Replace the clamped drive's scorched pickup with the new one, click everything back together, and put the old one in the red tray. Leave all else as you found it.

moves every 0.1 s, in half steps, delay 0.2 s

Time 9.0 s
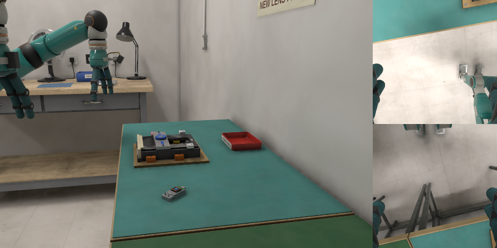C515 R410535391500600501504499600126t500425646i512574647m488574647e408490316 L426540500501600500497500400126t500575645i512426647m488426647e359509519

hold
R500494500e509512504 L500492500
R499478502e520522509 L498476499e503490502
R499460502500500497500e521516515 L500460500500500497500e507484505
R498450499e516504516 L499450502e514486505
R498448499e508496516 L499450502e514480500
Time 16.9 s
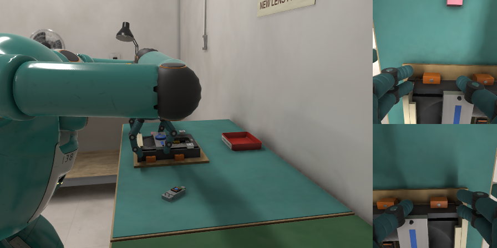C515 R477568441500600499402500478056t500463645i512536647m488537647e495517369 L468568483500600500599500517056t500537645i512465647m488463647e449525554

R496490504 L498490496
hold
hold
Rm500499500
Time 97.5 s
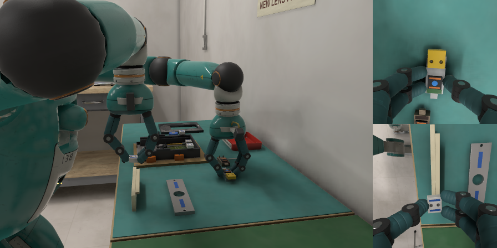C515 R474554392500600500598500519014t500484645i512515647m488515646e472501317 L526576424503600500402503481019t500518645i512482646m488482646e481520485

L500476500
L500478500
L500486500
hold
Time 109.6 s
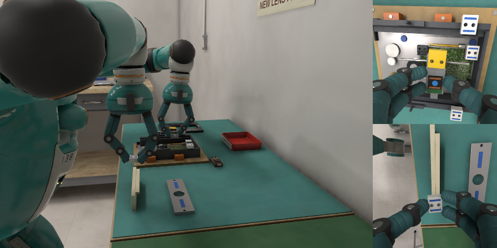C515 R474554392500600500598500519014t500485645i512516647m488516647e472501317 L490565465489599498597511520019t500519645i512483646m488482646e467515535

L500520500
hold
L500500500
hold
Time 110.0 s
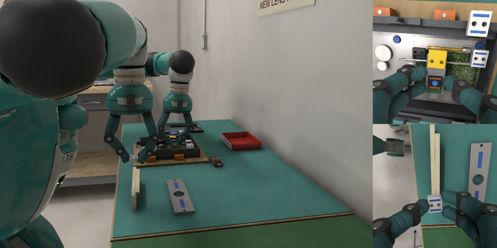C515 R474554392500600500598500519014t500485645i512516647m488516647e472501317 L490570465490599498597510520019t500519645i512483646m488482646e467518535

L500502500
L500508500
L500512500e497500506
L503512500
L507508501499498499500
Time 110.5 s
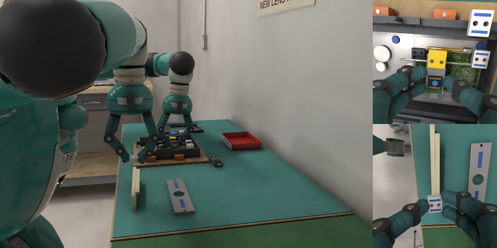C515 R474554392500600500598500519014t500485645i512516647m488516647e472501317 L490572465489599498597511520019t500519645i512483646m488482646e467518535

L507506501
L506502503500500500500
L504500501
L506500500
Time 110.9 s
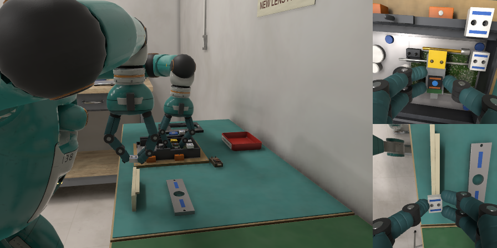C515 R474554392500600500598500519014t500485645i512516647m488516647e472501317 L491573466490599497597510521019t500519645i512483646m488482646e467518535

L506500500
hold
hold
hold
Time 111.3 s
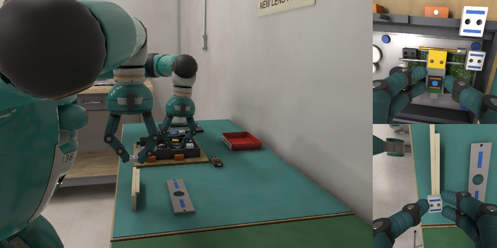C515 R474554392500600500598500519014t500485645i512516647m488516647e472501317 L492573466490599498597510521019t500519645i512483646m488482646e467518535

L504500501
L511500503
L511500503
L507500501500500497500
hold
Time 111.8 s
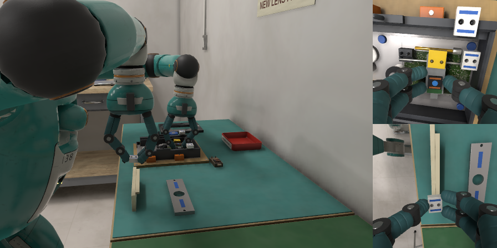C515 R474554392500600500598500519014t500485645i512516647m488516647e472501317 L494573466490599498597510521019t500519645i512483646m488482646e467519535

L500500500501500496500
L500502500501500496500
L500502500500500494500
L500502500500500494500
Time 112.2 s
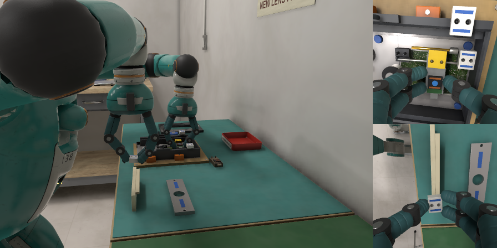C515 R474554392500600500598500519014t500485645i512516647m488516647e472501317 L495573466493600498598507521019t500519645i512483646m488482646e467518535

L499502499501500496500
L497502500501500496500
L497502500501500496500
L494502500
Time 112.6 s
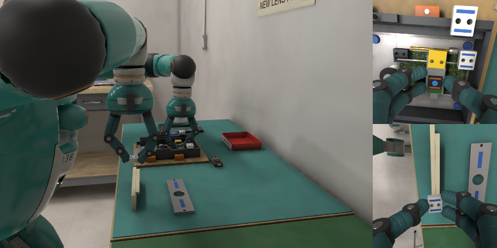C515 R474554392500600500598500519014t500485645i512516647m488516647e472501317 L494574466497600499598504521019t500519645i512483646m488482646e467518535

L493502499
hold
hold
hold
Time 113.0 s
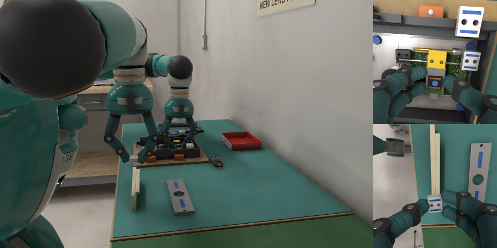C515 R474554392500600500598500519014t500485645i512516647m488516647e472501317 L493574466498600499598502521019t500519645i512483646m488482646e467518536

Rt500506498m500493497 Lt500495498i500505498m500505498
Lt500500501i500501500m500501500
Lt500501500i500498500m500498500
Lt500502500i500497500m500497500
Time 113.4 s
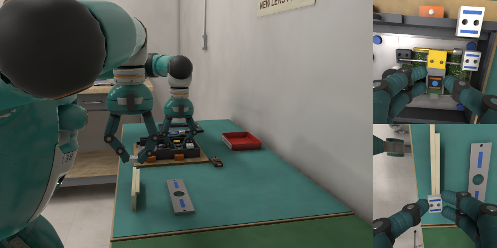C515 R474554392500600500598500519014t500484645i512516647m488515646e472501317 L493574466498600499598503521020t500520645i512482646m488482646e467518536

Lt500503499i500496500m500496500
Lt500504500i500496500m500496500
Lt500503500
Rm500495498 Li500498500m500498500
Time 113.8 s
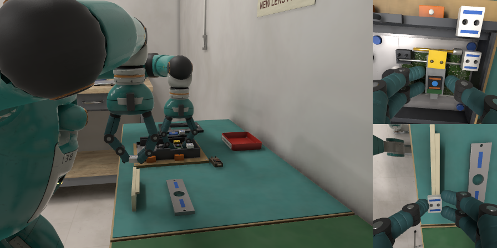C515 R474554392500600500598500519014t500484645i512516647m488515646e472501317 L493574466498600499598503521028t500523645i512478646m488478646e467518536

R500500508 Lt500501500i500498500m500498500
R502502524 Lt500501500
R505504547501500499500
R509504572500500497500
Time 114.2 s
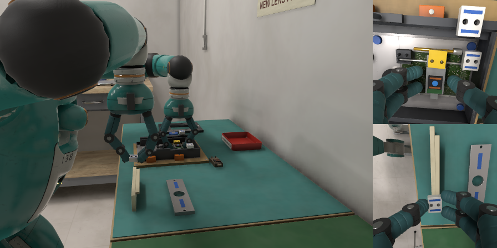C515 R474554395500600500598500519014t500484645i512516647m488515646e474501320 L493574466498600499598503521032t500525645i512476646m488476646e467518536

R510506590501500496500 L500492500
R511506599501500496500 L499478501
R511506602501500496500 L500462500
R511506602501500496500 L500454500
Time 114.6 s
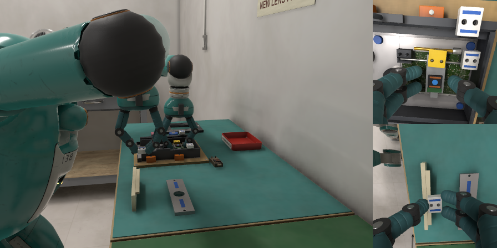C515 R476555413503600500598498519014t500484645i512516647m488515646e487503339 L493572466498600499598502521033t500525645i512476646m488475646e467517536

R509506603503500497500e529500603 L499452501
R511508604503500497500e519496604 L497456506
R512508603503500494500 L496468518
R511506604503500494500 L494480530
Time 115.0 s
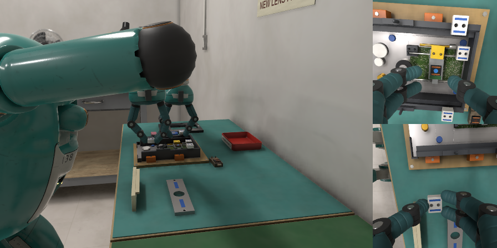C515 R478557436505600500598495519014t500484645i512516647m488515646e494504363 L493562466498600499598503521033t500525645i512476646m488475646e467512536

R511506602 L488494550
R511506599503500497500 L485498571
R509506589503500494500 L481500587
R507506573 L477500594
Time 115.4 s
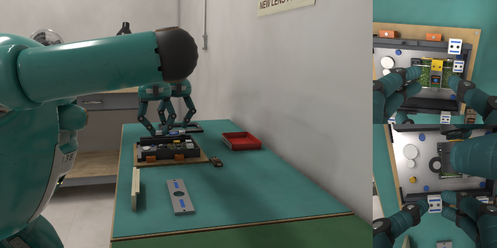C515 R480558459507600501598493519014t500484645i512516647m488515646e494504385 L491559477498600499598502521033t500525645i512476646m488475646e459510544

R504512554 L475500598
R505526535503500497500 L477500600e412474557
R503534520 L477500600500502500500e412476549
R502536507e500516506 L477500600e410476542
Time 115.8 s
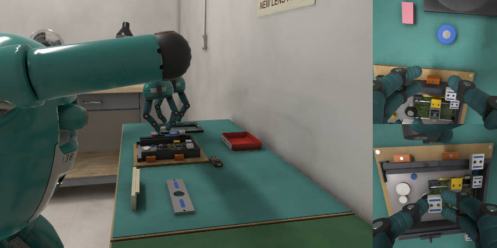C515 R481562472510600502598490519014t500484645i512516647m488515646e491506397 L485559499498600499598503521033t500525645i512476646m488475646e441507558

R500528500 L477500597
R500508500 L482496591
L482508580
R500500500 L486508564501502501500
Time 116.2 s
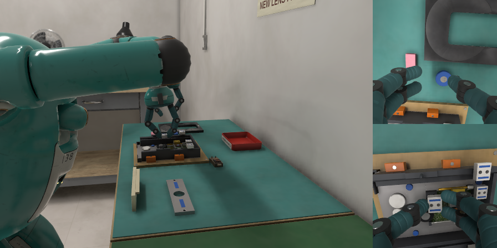C515 R481567473510599503598490519014t500484645i512516646m488515646e491509397 L480559520498600499598502520033t500525645i512476646m488475646e422502566

L488520544
L494536527
L497544514
L500542506
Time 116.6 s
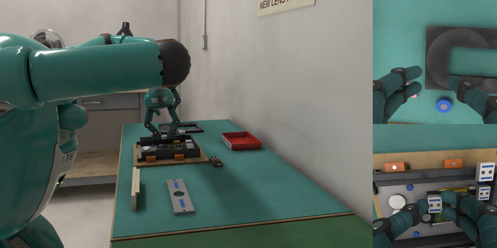C515 R481567473510599503598490519014t500484645i512516647m488515646e491509397 L477564531497600499598503519033t500525645i512476646m488475646e414500567

L500530500
hold
L500502500
L500500500
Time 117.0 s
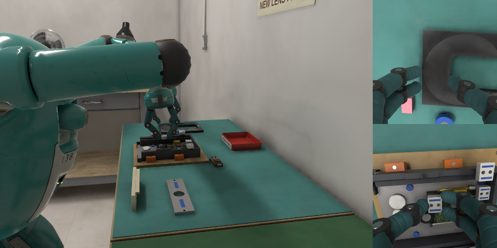C515 R481567473510599503598490519014t500484645i512516646m488515646e491509397 L477570532497600500598503519033t500525645i512476646m488475646e414501568

hold
R500504500500498503500 Lt500509500i500491500m500491500
R500510500502498504500 Lt500512500i500488500m500489500
R500514500503498506500t500507497m500496499 Li500490500
R500514500503498506500 Lm500495500
R500514500503498503500
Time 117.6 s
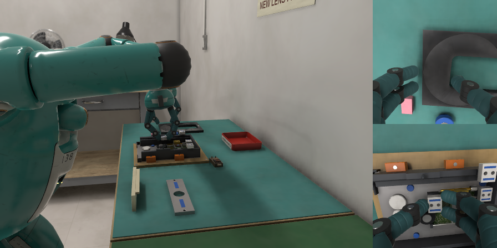C515 R481568473508600503598491520014t500484645i512516647m488515646e491510397 L477570532497600500598503519046t500532645i512469646m488469647e414501568

R500514500
R499512499
hold
hold
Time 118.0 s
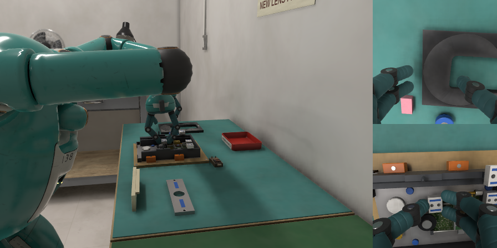C515 R481572473506600505598493521014t500485645i512516647m488516646e492513396 L477570532497600500598503519056t500537645i512464646m488464647e414501567

hold
Rt500503499i500498500m500497499
Rt500499500i500499500m500499500
Rt500498500i500501500m500501500
Rt500497500i500503500m500503500
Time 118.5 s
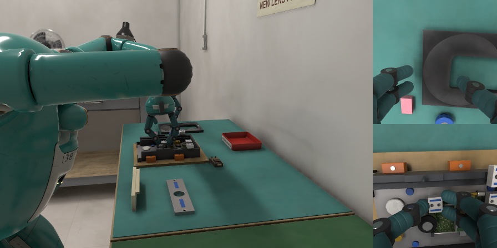C515 R481572473506600505598493521014t500484645i512516647m488516646e492513396 L477570532497600500598503519056t500537645i512464646m488464647e414501567

Rt500497500i500504500m500504500
Rt500497500
hold
Rt500498500
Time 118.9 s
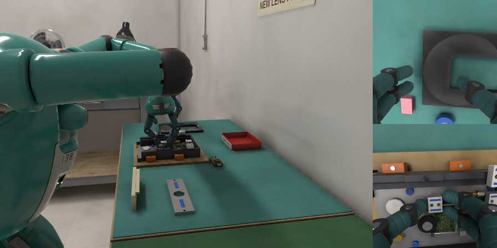C515 R481572473506600505598493521021t500481645i512519647m488519647e492513396 L477570532497600500598503519056t500537645i512464646m488464647e414501567

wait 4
R500496500
R501490501
R501486501
R500484500
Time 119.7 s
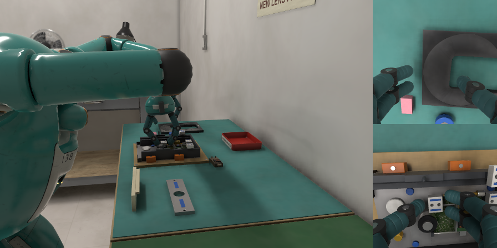C515 R481572473506600505598493521024t500479645i512521647m488520647e492512396 L477570532497600500598503519056t500537645i512464646m488464647e414501567

R510482501500502494500
R527480506497504483500
R530486506495504482500
R516500504
